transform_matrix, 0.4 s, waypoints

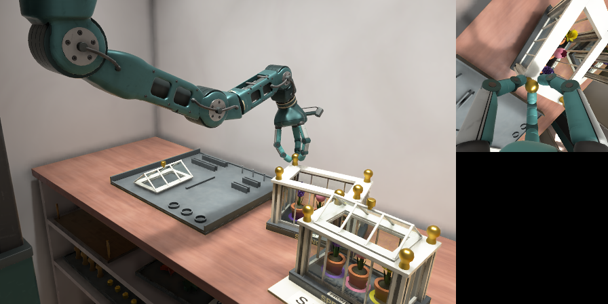R 687 -97 186, -11 -34 -94, -93 -30 21, 24, tips 0 -20 153, 17 10 153, -18 10 153. Base. Camera -224 -667 573, 69 64 -34, 69 -73 2
matrix: 0.349 -0.931 -0.105 0.687 -0.893 -0.297 -0.337 -0.097 0.282 0.211 -0.936 0.186; gripper: 0.024; thumb: 0.000 -0.020 0.153; index: 0.017 0.010 0.153; middle: -0.018 0.010 0.153
base: 0.000 0.000 0.000

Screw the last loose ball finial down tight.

matrix: 0.847 -0.516 0.131 0.686 -0.454 -0.829 -0.326 -0.098 0.277 0.217 -0.936 0.186; gripper: 0.028; thumb: 0.000 -0.023 0.152; index: 0.019 0.011 0.153; middle: -0.020 0.011 0.153
